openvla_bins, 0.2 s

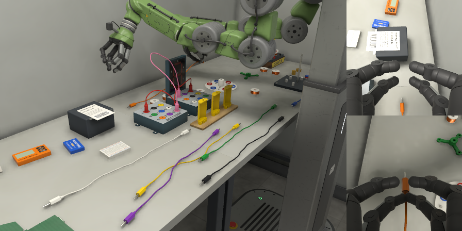R 134 -288 1643, 43 44 79, 76 28 -58, 12, tips 18 -14 131, 18 14 130, -18 8 144, -18 -4 142. L -236 -182 1216, -43 90 -5, -73 -31 61, 12, tips 18 14 131, 18 -14 130, -18 -16 146, -18 16 147. Base. Camera 560, 0 -90 -43

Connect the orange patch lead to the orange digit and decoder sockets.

126 114 119 120 125 134 23 128 128 128 128 128 128 128 128 128 128 128 128 113 126 109 112 129 145 24 128 128 128 128 128 128 128 128 128 128 128 128 128 128 128
